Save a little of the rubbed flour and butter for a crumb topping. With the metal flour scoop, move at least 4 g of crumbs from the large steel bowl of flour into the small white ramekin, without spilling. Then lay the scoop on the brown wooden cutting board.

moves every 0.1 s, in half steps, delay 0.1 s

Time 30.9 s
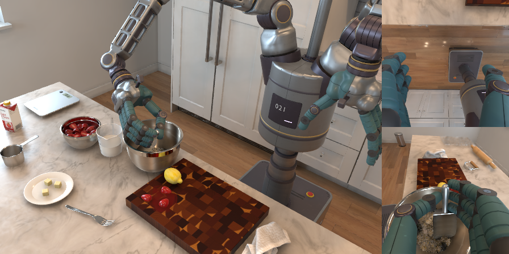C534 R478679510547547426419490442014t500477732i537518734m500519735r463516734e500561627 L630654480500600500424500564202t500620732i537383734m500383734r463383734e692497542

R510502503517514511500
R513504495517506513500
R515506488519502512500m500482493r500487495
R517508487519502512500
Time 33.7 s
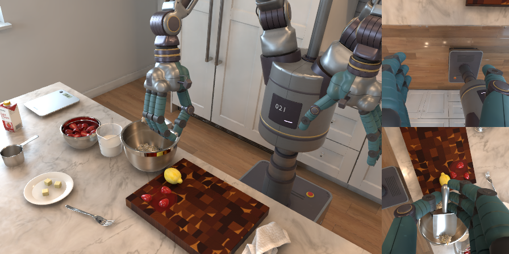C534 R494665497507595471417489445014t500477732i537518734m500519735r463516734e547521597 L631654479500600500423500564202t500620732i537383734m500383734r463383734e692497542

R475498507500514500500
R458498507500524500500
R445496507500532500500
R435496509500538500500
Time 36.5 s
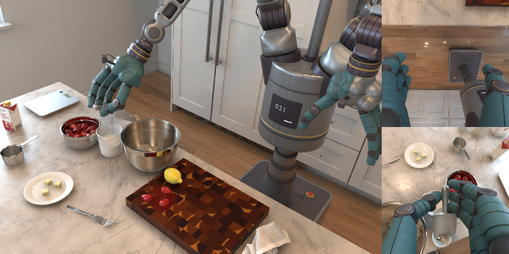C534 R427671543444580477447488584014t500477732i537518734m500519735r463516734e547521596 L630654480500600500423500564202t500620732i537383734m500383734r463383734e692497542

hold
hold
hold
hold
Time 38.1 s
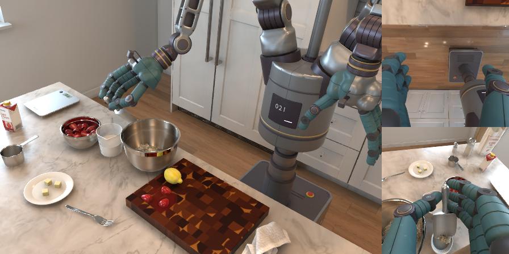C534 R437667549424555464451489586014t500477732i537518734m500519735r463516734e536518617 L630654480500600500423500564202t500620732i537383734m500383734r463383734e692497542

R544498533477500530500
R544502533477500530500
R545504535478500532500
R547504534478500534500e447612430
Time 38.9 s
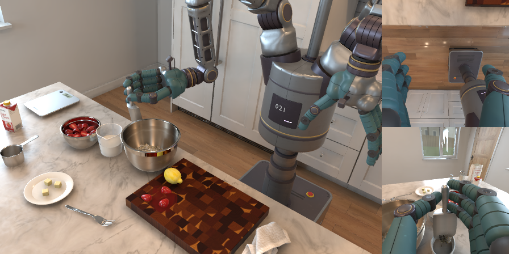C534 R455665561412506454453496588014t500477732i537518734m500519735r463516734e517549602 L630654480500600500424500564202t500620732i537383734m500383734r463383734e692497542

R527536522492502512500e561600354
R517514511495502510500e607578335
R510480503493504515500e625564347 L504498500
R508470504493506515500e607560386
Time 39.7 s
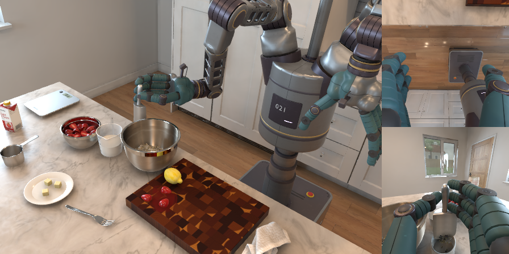C534 R463667567413485453453499588014t500477732i537518734m500519735r463516734e542579559 L631654480500600500423500564202t500620732i537383734m500383734r463383734e692497543

R521508516488502515500e581606436
R528510517487502517500e590620439
R528510519486504520500e583622454 Le495502493
R530514523485504523500e581626466
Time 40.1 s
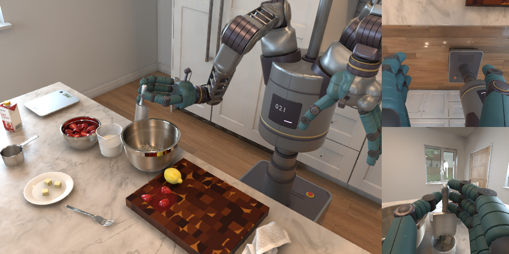C534 R467669569415474454453500588014t500477732i537518734m500519735r463516734e556599548 L630654479500600500423500564202t500620732i537383734m500383734r463383734e692497543

R530518523483504523500e575626479
R529520521484504521500e561614492
R522516520485504518500e544586499
R513508512e526548501
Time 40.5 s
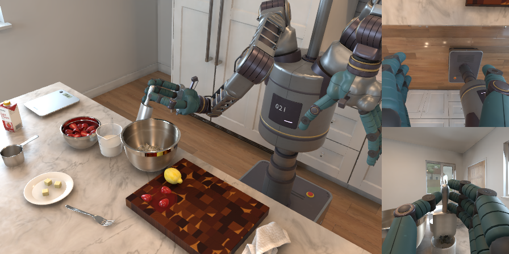C534 R473672574420458458453501588014t500477732i537518734m500519735r463516734e570623544 L630654479500600500423500564202t500620732i537383734m500383734r463383734e692497542

R505502507495502504500e511518500
hold
hold
hold
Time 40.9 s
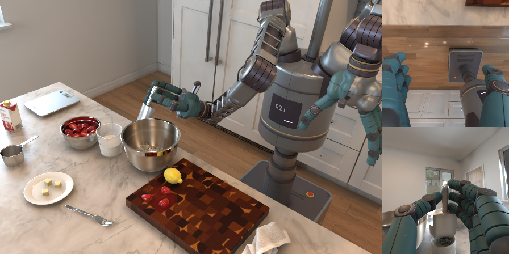C534 R475673575422452461454503589014t500477732i537518734m500519735r463516734e573629544 L630654479500600500424500564202t500620732i537383734m500383734r463383734e692497542

hold
R501496502
hold
hold
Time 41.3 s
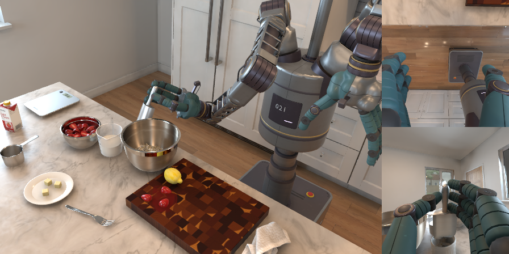C534 R475673575421452461454503589014t500477732i537518734m500519735r463516734e573629544 L630654479500600500423500564202t500620732i537383734m500383734r463383734e692497542

hold
hold
hold
hold
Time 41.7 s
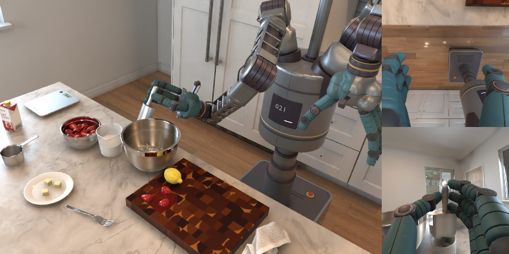C534 R475673575421452461454503589014t500477732i537518734m500519735r463516734e573629544 L630654479500600500424500564202t500620732i537383734m500383734r463383734e692497542

hold
hold
hold
hold
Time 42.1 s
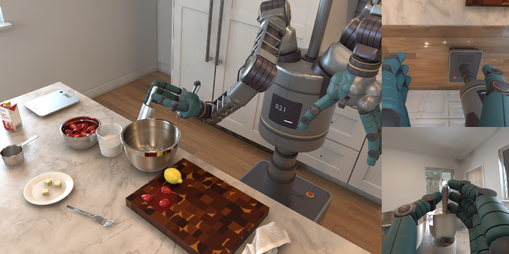C534 R475673575421452461454503589014t500477732i537518734m500519735r463516734e573629544 L630654479500600500424500564202t500620732i537383734m500383734r463383734e692497542

hold
hold
hold
hold
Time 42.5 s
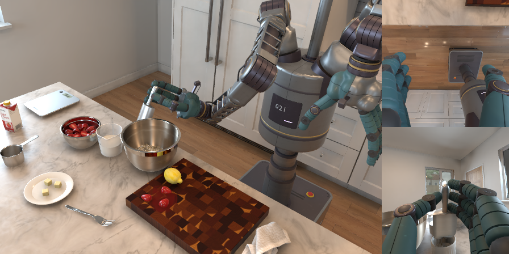C534 R475673575421452461454503589014t500477732i537518734m500519735r463516734e573629544 L630654479500600500424500564202t500620732i537383734m500383734r463383734e692497542

Rm500481492r500489496
R499494503
R497482499501500497500e527496492
R494466496504502494500e551482483
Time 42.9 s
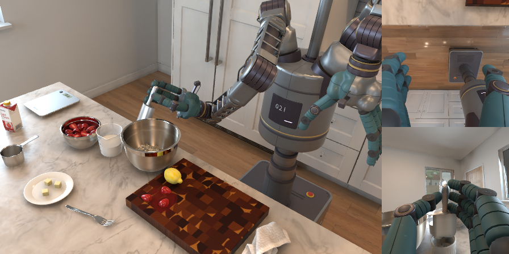C534 R475673575421452461454503589014t500477732i537518734m500519735r463516734e573629544 L630654479500600500424500564202t500620732i537383734m500383734r463383734e692497542

R490440489507504491500e553444476
R484422487508506486500e542404476
R479406482510508481500e543364478
R476398481511508479500e545346488
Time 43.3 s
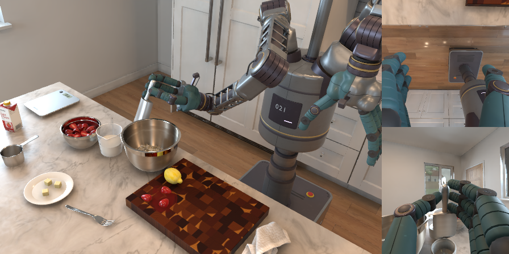C534 R472663572418459460455501589014t500477732i537518734m500519735r463516734e582619540 L630654479500600500424500564202t500620732i537383734m500383734r463383734e692497542

R476396475513508478500e552330498
R476400470513510476500e561318514
R476408464514510474500e578316527
R477422460515510471500e604338534
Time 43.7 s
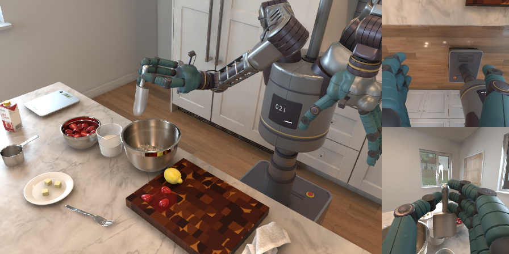C534 R467644567411477461460499592014t500477732i537518734m500519735r463516734e593585539 L630654479500600500424500564202t500620732i537383734m500383734r463383734e692497542

R479426454517510470500e627362543 L501496502
R481430449516512468500e635376553
R489440442515512467500e619376569
R500450432514512467500e599382578
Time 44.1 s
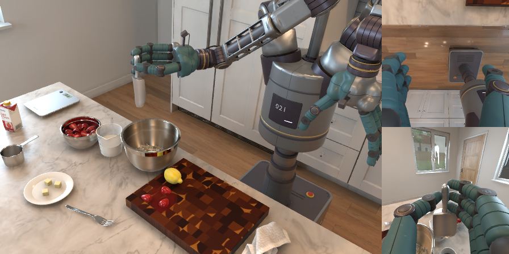C534 R461631558406500465465496594014t500477732i537518734m500519735r463516734e615556547 L631654479500600501424500564202t500620732i537383734m500383734r463383734e692497542

R518468421514512469500e588410572
R534480408513510472500e588448555
R548492399511508472500e585484535
R553500395509506473500
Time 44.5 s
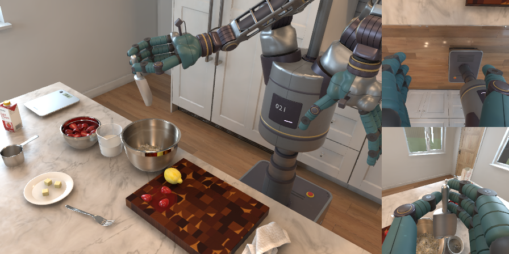C534 R463625543407524473471493596014t500477732i537518734m500519735r463516734e633536562 L630654479500600500423500564202t500620732i537383734m500383734r463383734e692497542

R555504394509506473500
R556506396509506473500 L500496504
R556508398509506473500
R555512401509506473500e518534485
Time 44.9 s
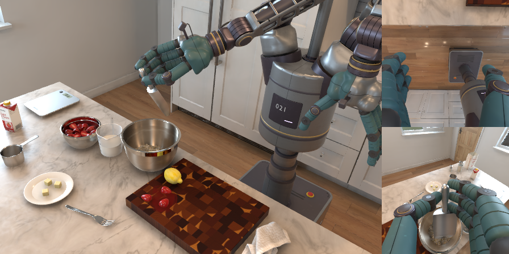C534 R474627521412543482476491597014t500477732i537518734m500519735r463516734e648539564 L631654479500600500423500564202t500620732i537383734m500383734r463383734e692497542

R554516403509504473500e494522483
R553516406507504474500e477512483
R553518408507504472500e463508480
R556522409506504470500
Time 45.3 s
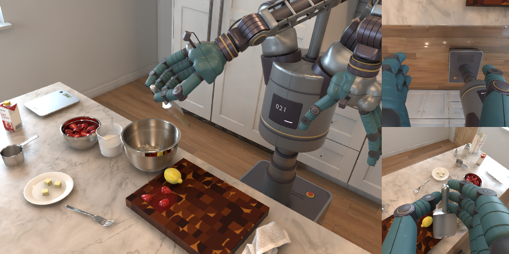C534 R486631501421560490479489597014t500477732i537518734m500519735r463516734e650546561 L631654479500600500423500564202t500620732i537383734m500383734r463383734e692497542

R557524411504504471500
R557526411504504471500
R556530415504504471500
R554532416504504471500
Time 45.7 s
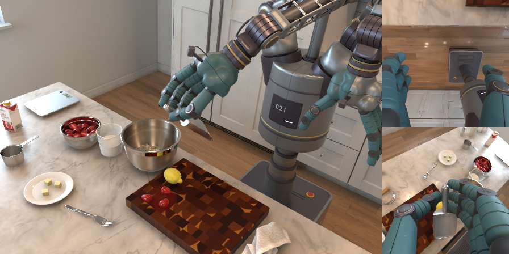C534 R498637482433575498483487598014t500477732i537518734m500519735r463516734e641550555 L631654479500600500424500564202t500620732i537383734m500383734r463383734e693497542

R550544426502504470500
R542554435502504470500
R531572450500504470500
R521588458498504471500
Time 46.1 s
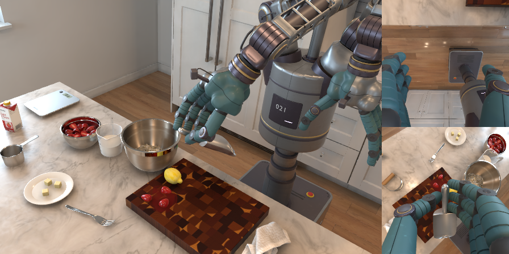C534 R510647466449586505485485598014t500477732i537518734m500519735r463516734e625556548 L631654479500600500424500564202t500620732i537383734m500383734r463383734e693497543

R514600469496504472500
R512602474493504470500
R513604478489504470500
R514604480484502469500e435534490
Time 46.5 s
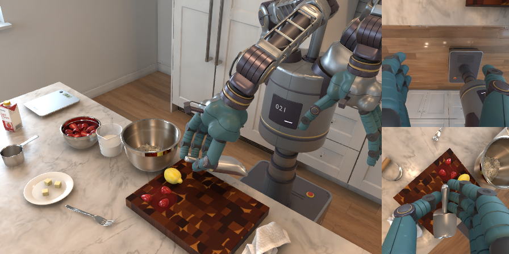C534 R515667458466594508487487598014t500477732i537518734m500519735r463516734e609566543 L630654479500600500424500564202t500620732i537383734m500383734r463383734e693497543

R513600483481502473500
R512594485481504477500
R509582490485504482500
R504570494489502487500
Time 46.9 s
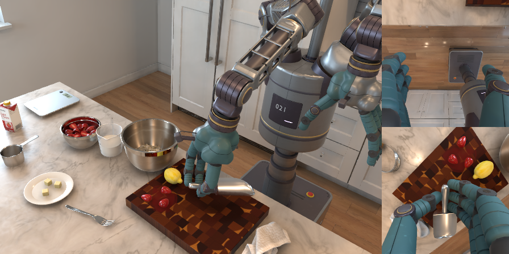C534 R519688453483599500488498599014t500477732i537518734m500519735r463516734e599573541 L631654479500600500424500564202t500620732i537383734m500383734r463383734e693497543

R501548497491500493500
R499530503494500496500
R499512503
hold
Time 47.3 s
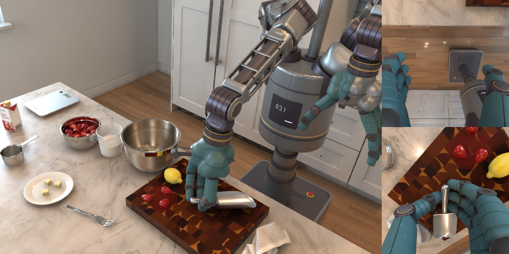C534 R520700452489599496489503599014t500477732i537518734m500519735r463516734e595576540 L630654479500600500424500564202t500620732i537383734m500383734r463383734e693497542

hold
R500494504
hold
R500498504
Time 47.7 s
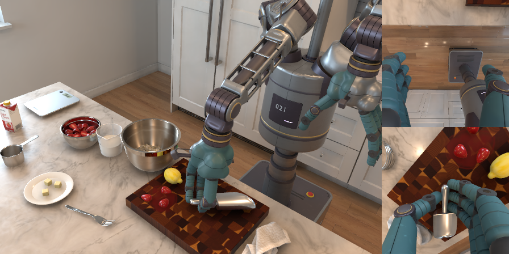C534 R520701452489599495489504599014t500477732i537518734m500519735r463516734e595576541 L631654479500600500424500564202t500620732i537383734m500383734r463383734e692497542

R500504504
R499508503
R499508503
R499506503
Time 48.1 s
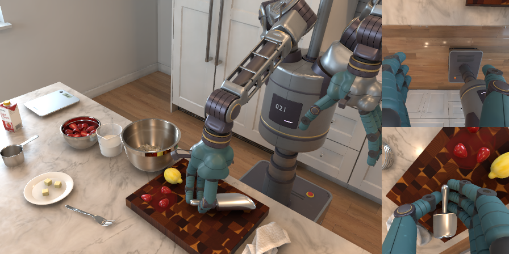C534 R520702452489599495489504599014t500477732i537518734m500519735r463516734e595577540 L631654479500600500423500564202t500620732i537383734m500383734r463383734e692497542

R500506504
R501506504
R501506504
R500506504
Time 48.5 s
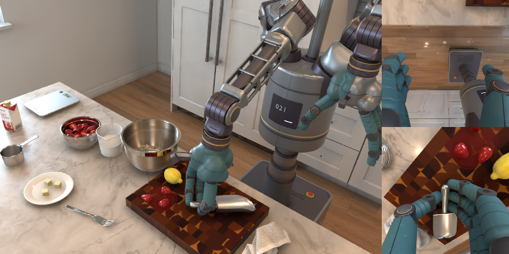C534 R520704452489599495489504599014t500477732i537518734m500519735r463516734e594578540 L631654479500600500424500564202t500620732i537383734m500383734r463383734e693497542

R500496504
hold
hold
hold
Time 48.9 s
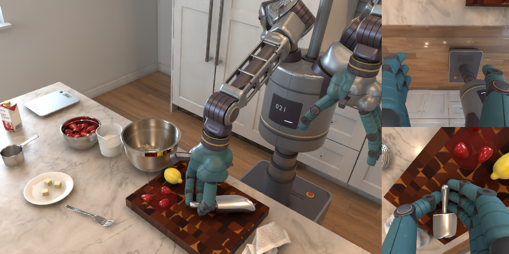C534 R520704452489599495489504599014t500477732i537518734m500519735r463516734e594578540 L631654479500600500424500564202t500620732i537383734m500383734r463383734e692497542

hold
hold
Rt500514495i500492497m500490497r500494498
Rt500499500i500499500m500499500r500499500
Ri500501500m500501500r500501500
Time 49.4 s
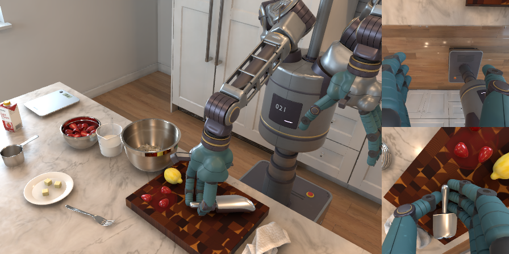C534 R520704452489599495489504599015t500476732i537518735m500520735r463516734e594578540 L631654479500600500424500564202t500620732i537383734m500383734r463383734e692497542

Rt500499500i500502500m500502500r500502500
Rt500499500i500502500m500502500r500503500
Rt500498500i500503500m500503500r500503500
Rt500491499i500511499m500509499r500513500
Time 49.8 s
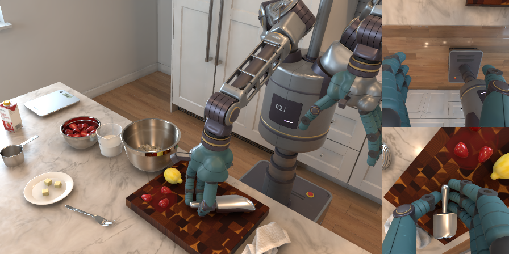C534 R520704452489599495489504599020t500474732i537520735m500522735r463518734e594578540 L631654479500600500424500564202t500620732i537383734m500383734r463383734e692497542

Rt500489500i500511500m500510500r500517500
Rt500493500m500507500r500517500
Rt500498500r500512500
Ri500501500r500508501
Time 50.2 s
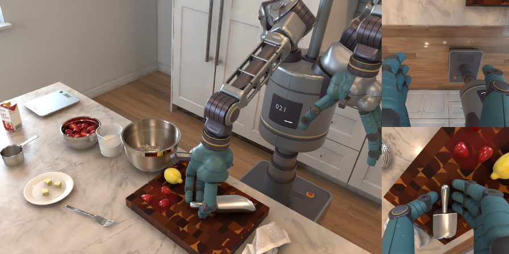C534 R520704452489599495489504599037t500465732i537531735m500531735r463534734e594578540 L631654479500600500424500564202t500620732i537383734m500383734r463383734e692497542

Rr500504501
R500494504t500494500i500507500m500507500r500509501
R500490504t500489500i500512500m500513500r500515500
R499480503t500484500i500517500m500517500r500521500
R501468502t500486500i500514500m500514500r500510500
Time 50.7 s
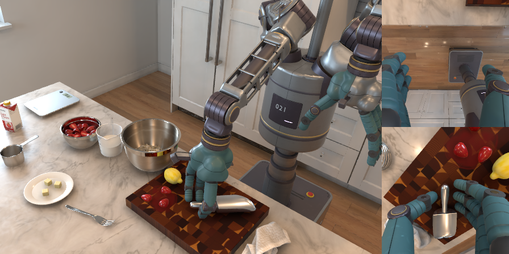C534 R520704452489599495489504599047t500461732i537537735m500537735r463544735e594577540 L631654479500600500424500564202t500620732i537383734m500383734r463383734e692497542

R501454504r500501500
R502442506r500495501
R503428514i500501500r500496500
R509420524
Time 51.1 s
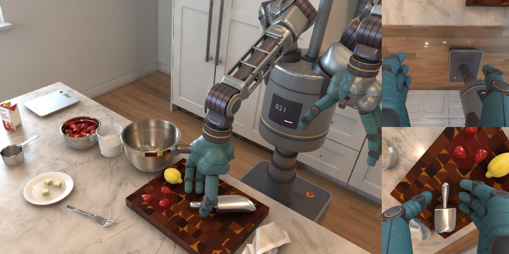C534 R520696452489599494489504599074t500448732i537550735m500550735r463552735e595572541 L631654479500600500424500564202t500620732i537383734m500383734r463383734e692497542

R513412536
R519408546
R521408552e535438525
R522412554e533442526
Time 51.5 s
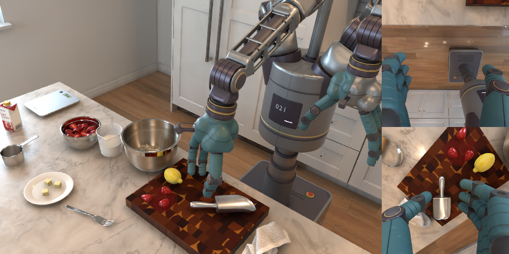C534 R523680458489599493489505599075t500447732i537550735m500550735r463550734e601557546 L631654479500600500424500564202t500620732i537383734m500383734r463383734e692497542

R520426548e525456521
R513442536
R508466523
R502484512
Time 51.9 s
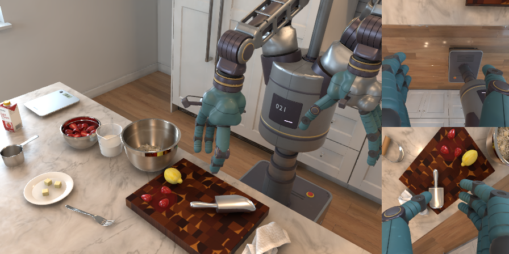C534 R527665467489599493489506599075t500447732i537550735m500550735r463550734e608544553 L631654479500600500424500564202t500620732i537383734m500383734r463383734e692497542

hold
hold
hold
hold
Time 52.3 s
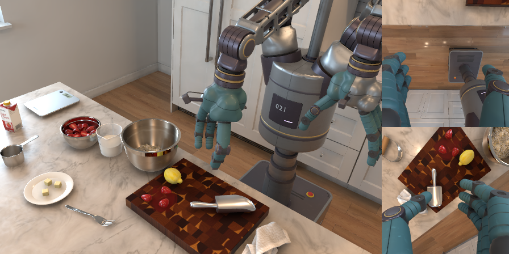C534 R527663468489599495489504599075t500447732i537550735m500550735r463550734e609544553 L631654479500600500424500564202t500620732i537383734m500383734r463383734e692497542

hold
hold
hold
hold
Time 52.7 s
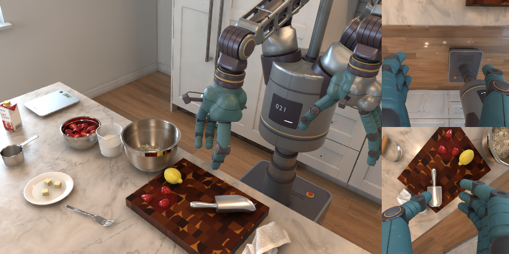C534 R527663468489599495489504599075t500447732i537550735m500550735r463550734e609544553 L631654479500600500424500564202t500620732i537383734m500383734r463383734e692497542

hold
hold
hold
hold
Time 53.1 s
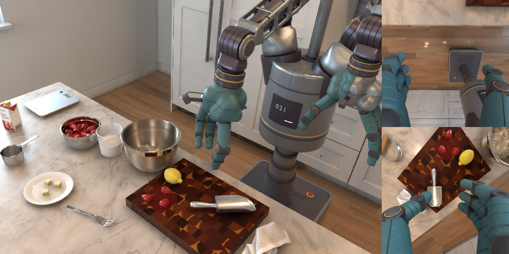C534 R527663468489599495489504599075t500447732i537550735m500550735r463550734e609544553 L631654479500600500424500564202t500620732i537383734m500383734r463383734e692497542

done
